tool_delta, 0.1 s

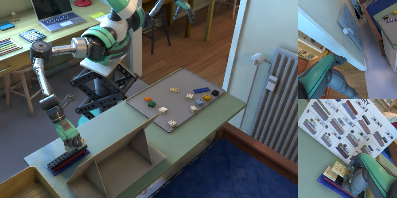R -318 1028 912, 1 100 -1, 73 -1 -68, 8, tips 17 30 107, 18 62 108, 6 45 63, -10 43 57, -22 42 52. L 244 903 1933, 0 100 0, -92 0 38, 96, tips 15 12 123, 21 -106 124, 4 -106 125, -13 -107 122, -28 -104 102. Base. Camera 1115, 1 64 77, 100 -1 0

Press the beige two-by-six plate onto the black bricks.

R466492507500499500492t499504498i501494497m500500501r500500500l501499501 L500500500 B500500500
